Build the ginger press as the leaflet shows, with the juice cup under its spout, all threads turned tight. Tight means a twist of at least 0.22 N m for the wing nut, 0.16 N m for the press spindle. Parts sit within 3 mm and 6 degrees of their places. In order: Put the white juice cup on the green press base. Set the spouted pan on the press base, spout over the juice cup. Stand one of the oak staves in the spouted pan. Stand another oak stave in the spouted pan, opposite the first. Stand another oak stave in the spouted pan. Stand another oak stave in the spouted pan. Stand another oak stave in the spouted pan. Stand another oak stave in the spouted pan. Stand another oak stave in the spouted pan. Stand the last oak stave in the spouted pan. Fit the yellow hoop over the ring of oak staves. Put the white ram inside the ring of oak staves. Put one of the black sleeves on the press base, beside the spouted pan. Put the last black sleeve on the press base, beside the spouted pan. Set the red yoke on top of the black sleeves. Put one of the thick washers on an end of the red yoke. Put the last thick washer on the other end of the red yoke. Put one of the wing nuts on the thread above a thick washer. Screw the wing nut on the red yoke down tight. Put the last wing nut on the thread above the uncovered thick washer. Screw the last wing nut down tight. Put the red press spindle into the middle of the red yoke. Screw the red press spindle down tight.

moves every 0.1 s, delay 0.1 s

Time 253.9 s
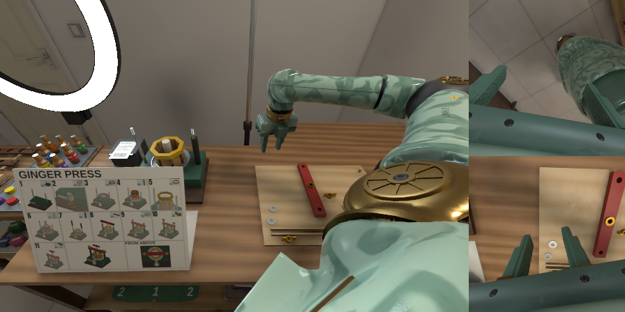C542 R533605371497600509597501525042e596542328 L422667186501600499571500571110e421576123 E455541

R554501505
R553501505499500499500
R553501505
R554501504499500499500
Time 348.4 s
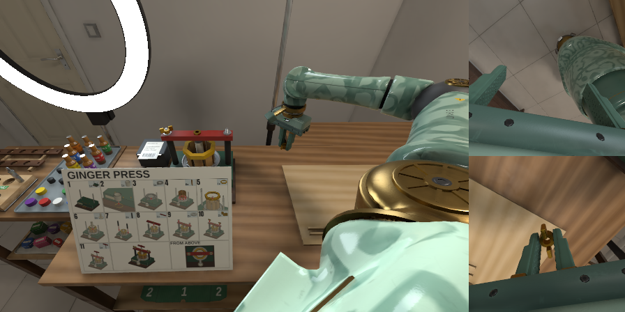C542 R541606377500600500429500570018e594545329 L422667186500600499571500571110e421576123 E455541

R450478511500486500500e461501526
R449479511500486500500
R449480511501486500500
R450483510501486501500
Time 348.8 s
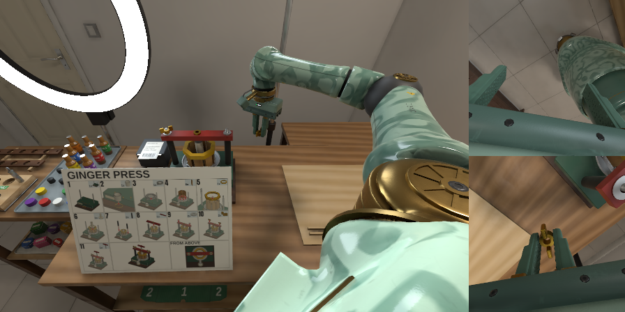C542 R519596383501600499415501553018e577546340 L422667186500600499571500571110e421576123 E455541

R452486510500486501500
R457490509500486500500
R471496505501488500500
R485501503501492500500
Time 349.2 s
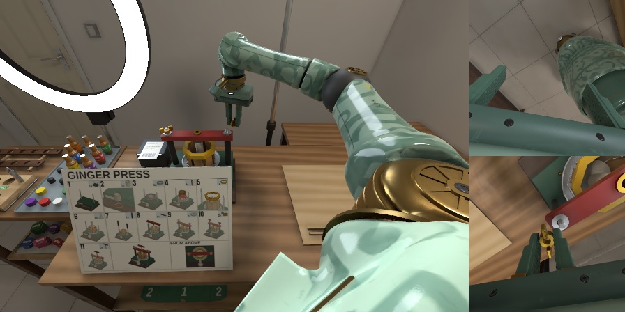C542 R498590387501600499406501534018e557545347 L422667186501600499571500571110e421576123 E455541

R495504501500496501500
R499506500
R501504500
R501501500
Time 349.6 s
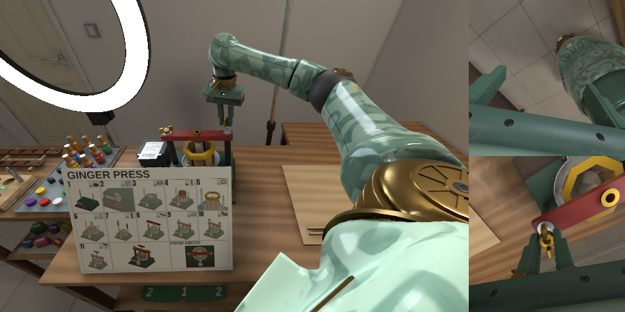C542 R494592388500600500403500526018e553546348 L422667186501600499571500571110e420576123 E455541

hold
hold
R501501500
R501502500
R501503499
